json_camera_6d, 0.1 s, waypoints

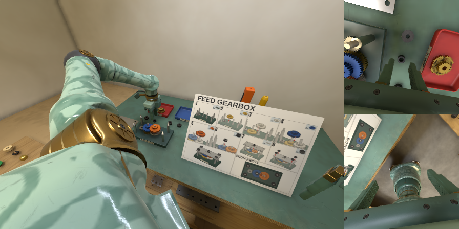R 295 188 204, 0 78 63, 47 55 -69, 110. L -108 8 753, 0 78 63, 38 -58 72, 33. Base. Head 62 39. Camera 524, 0 -78 -63
{"right": {"position": [0.295, 0.188, 0.204], "rotation": [0.883, -0.294, 0.366, 0.469, 0.553, -0.688], "gripper": 0.110}, "left": {"position": [-0.108, 0.008, 0.753], "rotation": [-0.926, -0.240, 0.292, 0.378, -0.584, 0.719], "gripper": 0.033}, "base": [0.000, 0.000, 0.000], "head": [1.082, 0.677]}

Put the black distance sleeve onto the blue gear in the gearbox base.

{"right": {"position": [0.295, 0.188, 0.204], "rotation": [0.883, -0.294, 0.366, 0.470, 0.553, -0.688], "gripper": 0.110}, "left": {"position": [-0.108, 0.015, 0.759], "rotation": [-0.925, -0.242, 0.293, 0.381, -0.583, 0.717], "gripper": 0.033}, "base": [0.001, 0.000, 0.000], "head": [1.076, 0.678]}
